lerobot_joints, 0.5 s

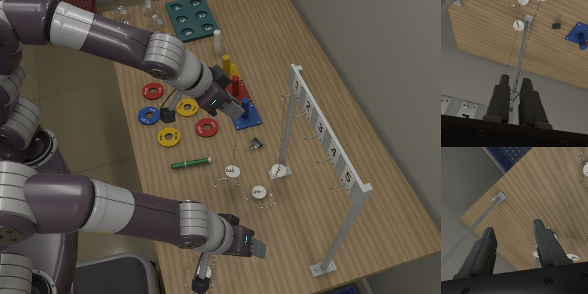R joints 2 9 20 105 10 19 -76, 516 -194 1059, 46 4 -88, -81 43 -41, 52. L joints -20 15 3 91 -20 41 43, 551 65 1194, 56 4 -83, -18 98 -7, 17. Torso joints 717. Camera 421 -480 1875, 10 55 -83, 98 -22 -3
{"right_j1.pos": 2.1, "right_j2.pos": 8.9, "right_j3.pos": 20.3, "right_j4.pos": 104.7, "right_j5.pos": 9.6, "right_j6.pos": 18.8, "right_j7.pos": -75.5, "right_grip.pos": 56, "left_j1.pos": -20.0, "left_j2.pos": 14.9, "left_j3.pos": 2.6, "left_j4.pos": 91.4, "left_j5.pos": -20.3, "left_j6.pos": 41.2, "left_j7.pos": 43.4, "left_grip.pos": 18, "t1.pos": 717.3}

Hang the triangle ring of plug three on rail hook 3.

{"right_j1.pos": 2.1, "right_j2.pos": 8.8, "right_j3.pos": 20.3, "right_j4.pos": 104.8, "right_j5.pos": 9.7, "right_j6.pos": 18.7, "right_j7.pos": -75.7, "right_grip.pos": 56, "left_j1.pos": -26.6, "left_j2.pos": 23.3, "left_j3.pos": 0.8, "left_j4.pos": 80.4, "left_j5.pos": -26.1, "left_j6.pos": 41.3, "left_j7.pos": 40.4, "left_grip.pos": 17, "t1.pos": 717.3}
